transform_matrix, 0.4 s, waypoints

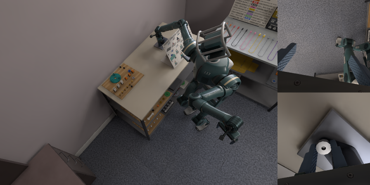R 65 -739 40, -1 2 -100, -28 -96 -2, 28. L 314 475 379, 0 0 -100, 0 -100 0, 110. Base. Camera 800 590 1548, -13 -51 -85, -87 47 -15
right matrix: 0.959 -0.282 -0.011 0.065 -0.282 -0.959 0.021 -0.739 -0.016 -0.017 -1.000 0.040; gripper: 0.028
left matrix: 1.000 0.000 0.000 0.314 0.000 -1.000 0.000 0.475 0.000 0.000 -1.000 0.379; gripper: 0.110
base: 0.000 0.000 0.000

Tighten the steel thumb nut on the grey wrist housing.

right matrix: 0.991 -0.136 -0.011 0.064 -0.136 -0.991 0.020 -0.739 -0.014 -0.018 -1.000 0.040; gripper: 0.035
